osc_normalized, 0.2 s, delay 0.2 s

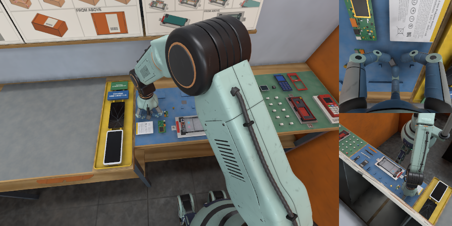R 458 255 828, 0 0 -100, 47 88 0, 25, tips 0 -20 133, 18 10 132, -18 10 133. Base. Camera 42 203 1488, 53 -6 -85, -10 -99 0

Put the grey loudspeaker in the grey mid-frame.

[0.016, -0.013, 0.047, 0.000, 0.000, 0.000, 0.65, 0.000, 0.000, 0.000, 0.000, 0.000, 0.000, 0.000, 0.000, 0.000, 0.000, 0.000, 0.000]
